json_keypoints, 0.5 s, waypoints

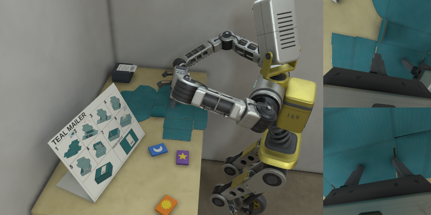R 512 -109 15, 1 0 -100, 32 -95 0, 84. L 473 62 82, 16 0 -99, 32 -94 5, 0. Base. Camera 23 1106 960, 35 -71 -62, -90 -44 0
{"right": {"points": [511.7, -109.1, 134.8, 495.8, -59.8, 14.7, 528.7, -158.2, 14.8]}, "left": {"points": [453.9, 61.9, 200.1, 476.4, 52.7, 82.2, 469.9, 71.6, 81.2]}, "base": [0.0, 0.0, 0.000]}

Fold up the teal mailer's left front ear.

{"right": {"points": [511.9, -108.3, 117.8, 495.5, -59.5, -2.3, 528.8, -157.9, -2.0]}, "left": {"points": [355.4, 98.4, 184.2, 361.7, 89.2, 64.3, 355.3, 108.2, 64.1]}, "base": [0.0, 0.1, 0.000]}
